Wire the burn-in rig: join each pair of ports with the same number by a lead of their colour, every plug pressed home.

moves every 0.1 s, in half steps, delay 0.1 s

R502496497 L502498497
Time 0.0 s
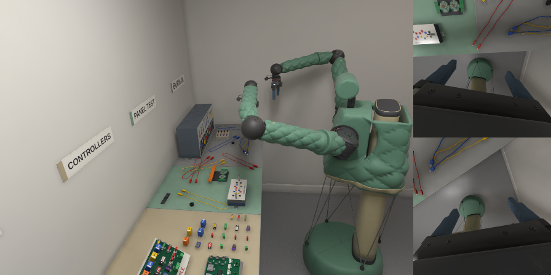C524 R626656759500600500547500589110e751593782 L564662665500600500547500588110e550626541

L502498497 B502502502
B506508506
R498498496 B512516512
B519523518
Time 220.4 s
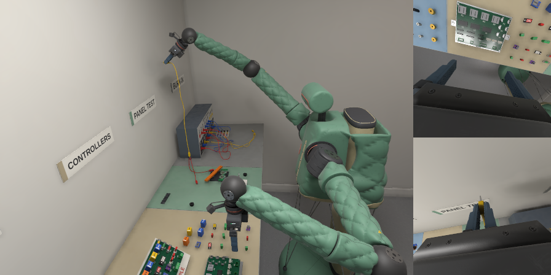C524 R435556660425564516520500598011e574585703 L514690433500600500520500598110e622685391

hold
hold
hold
hold
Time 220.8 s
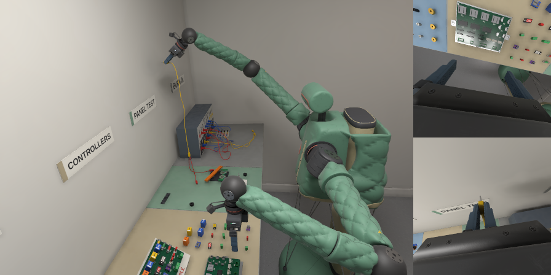C524 R435556660425564516520500598011e574585703 L514690433500600500520500598110e622685391

hold
hold
R507498507
R513498513
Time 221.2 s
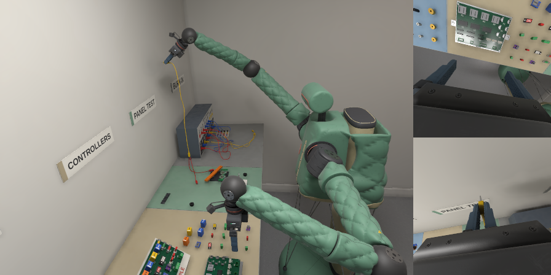C524 R435556660425564516520500598011e574585703 L514690433500600500520500598110e622685391

R518496520
R524496526
R528498533498500499500
R530498537
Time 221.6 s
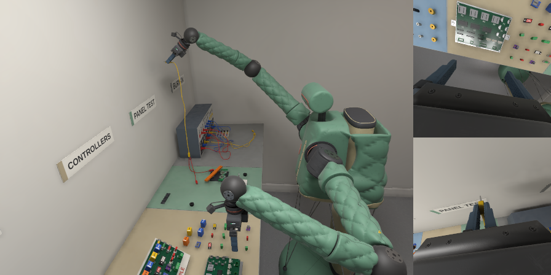C524 R439556665425564516520500598011e577585709 L514690433500600500520500598110e622685391

R534498542e514504526
R538498547e520504531
R545498555e525510538
R549498560e525514541
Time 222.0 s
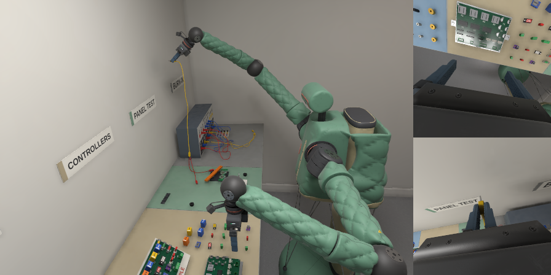C524 R446556674425564515520500598011e584587718 L514690433500600500520500598110e622684391

R553498567e532516546
R559498574e537518549
R563500579e540520551
R565498583e542522552
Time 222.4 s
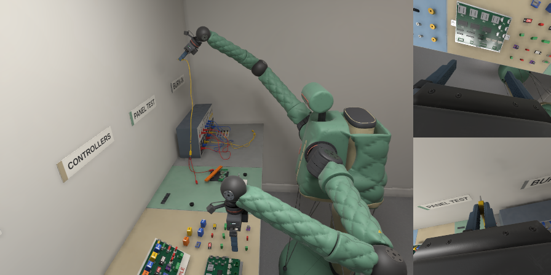C524 R458557689425564515520500598011e594590730 L514690433500600500520500598110e622685391

R568498585e545524555
R570500586e545526552
R568500585e545528547
R569500588e546528546
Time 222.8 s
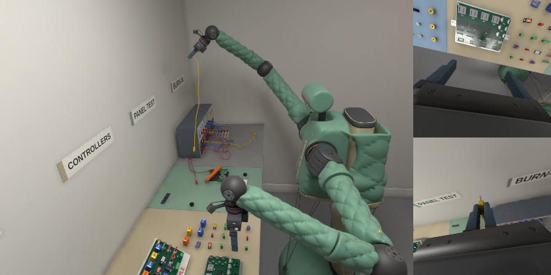C524 R472557707425564515520500598011e606596743 L514690433500600500520500598110e622685391

R567498586e544528542
R567500586e544530542
R569500588e544532539
R568498585e543530536
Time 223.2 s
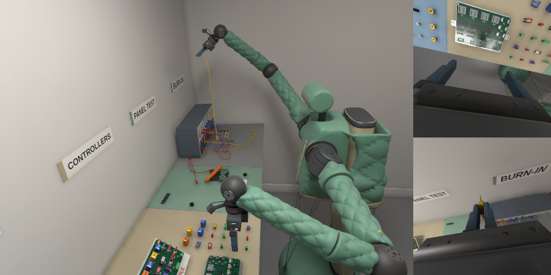C524 R486557725425564515520500598011e618602752 L514690433500600500520500598110e622684391

R568500585e543530534
R567500586e542530531
R569500588e540532530
R568498585e540532527
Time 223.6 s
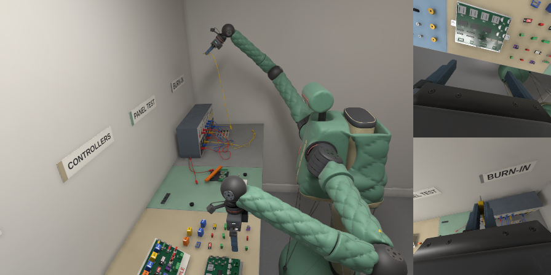C524 R500557743425564515520500598011e629609760 L514690433500600500520500598110e622684391

R567500586e539530524
R567500586e538530523
R565500583e534528521
R566500581e533528520
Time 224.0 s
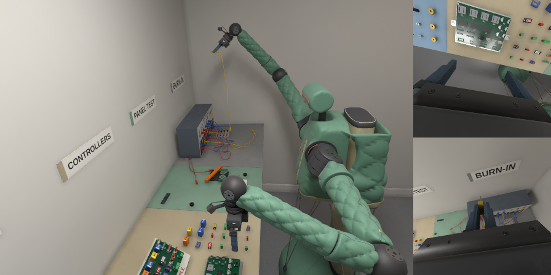C524 R513558760425564515520500598011e638616765 L514690433500600500520500598110e622684391

R559500574e526524515
R555500569e525522512
R550508562
R544518556
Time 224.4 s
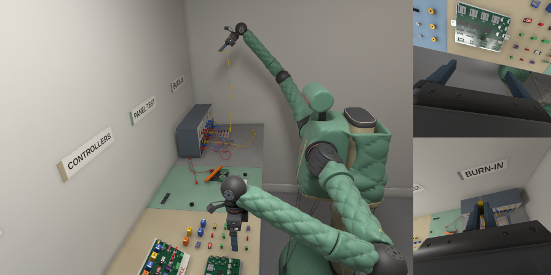C524 R525559775425564515520500598011e645622769 L514690433500600500520500598110e622684391

R537534549
R531546540499500497500
R525550534
R518544527
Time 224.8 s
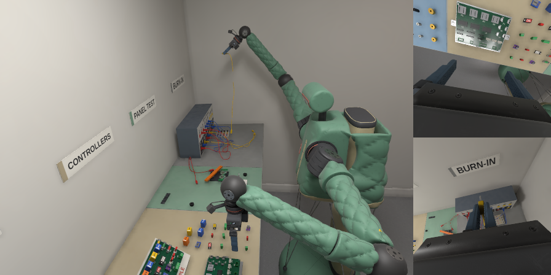C524 R531568784425565515520500598011e650630772 L514690433500600500520500598110e622684391

R514534519
R511524512
R507510504501500498500
R503502502
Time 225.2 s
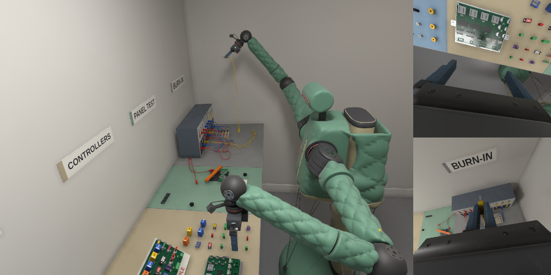C524 R533574787426565515520500598011e653635774 L514690433500600500520500598110e622684391

hold
hold
hold
hold
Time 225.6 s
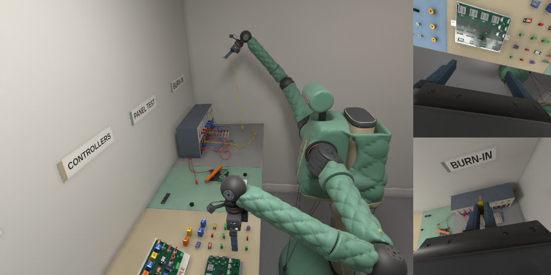C524 R532574787426566515520500598011e653635774 L514690433500600500520500598110e622684391

hold
R504496498e499490497
hold
hold
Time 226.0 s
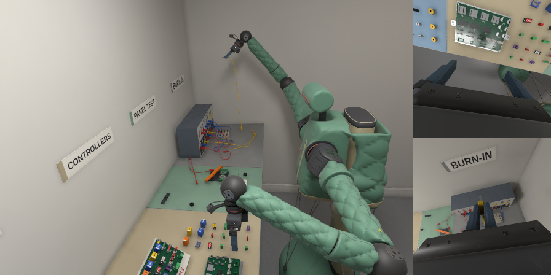C524 R533574787426566516520500598011e654634774 L514690433500600500520500598110e622684391

hold
hold
R506514509
R510532517
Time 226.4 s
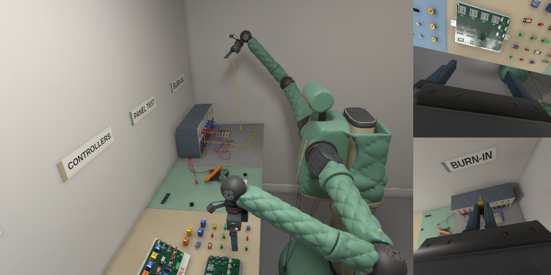C524 R533575787426566516520500598011e654635774 L514690433500600500520500598110e622684391

R514552529498500499500
R516562537
R516572547499500497500
R516576552499500497500
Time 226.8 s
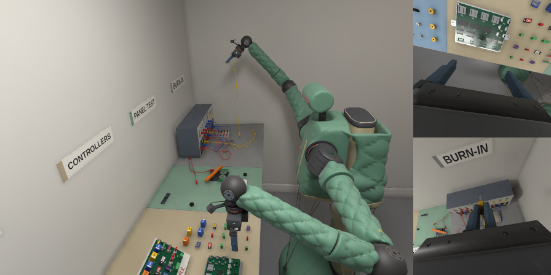C524 R535588795427566515520500598011e659645777 L514690433500600500520500598110e622684391

R514582558498500496500
R514584565
R511582570499500497500
R510578572501500496500
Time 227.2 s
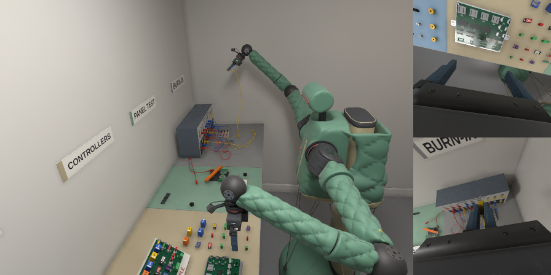C524 R537606809428568514520501598011e665656778 L514690433500600500520500598110e622684391

R510576572
R511574570
R510576572499500497500
R508574570
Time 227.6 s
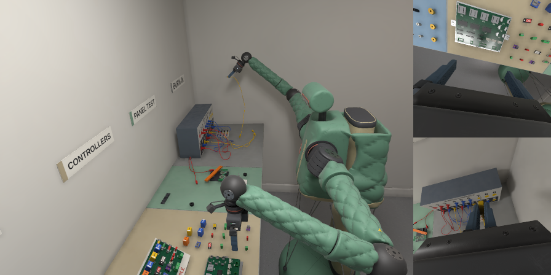C524 R539623824430570514520500598011e669663779 L514690433500600500520500598110e622684391

R506576567499502497500
R503580563
R500586558501500498500
R498588549
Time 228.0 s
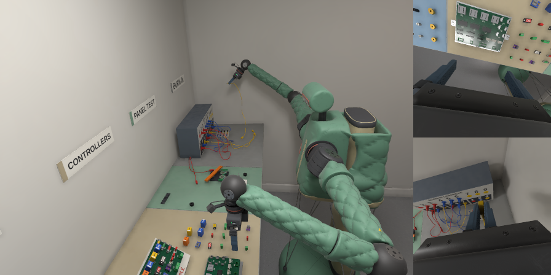C524 R539641838431571514520500598011e672667779 L514690433500600500520500598110e622684391

R494594542499500497500
R489596534
R485598526
R482598519
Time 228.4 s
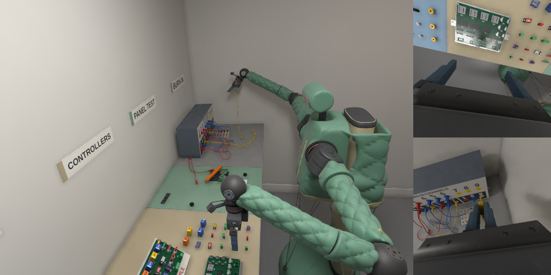C524 R537662846432572514520500598011e674671779 L514690433500600500520500598110e622684391

R479598513
R478598507
R477598502
R476600496
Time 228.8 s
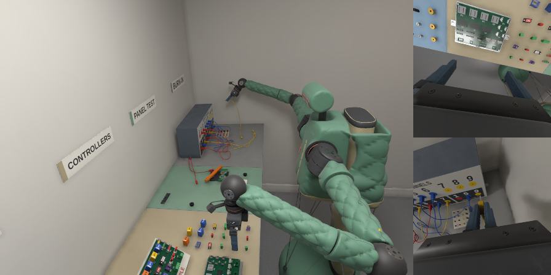C524 R532684849432572514521500598011e675673779 L514690433500600500520500598110e622684391

R477598492
R476598486
R475596483
R473590482
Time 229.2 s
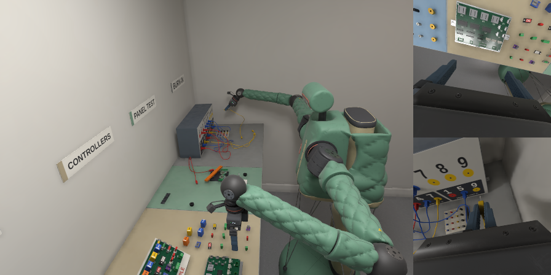C524 R526706847432572514521500598011e674675779 L514690433500600500520500598110e622684391

R472582481
R471574483
R470566487
R468560493
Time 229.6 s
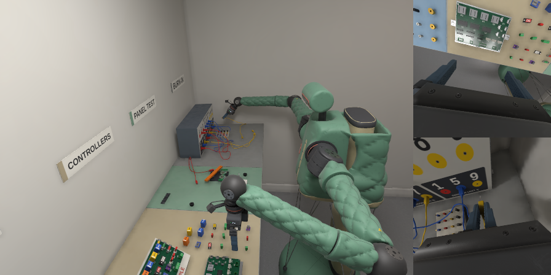C524 R519724844432572514521500598011e669675779 L514690433500600500520500598110e622684391

R466548496
R468538500
R473530501
R476520503e457474500 Le494496498
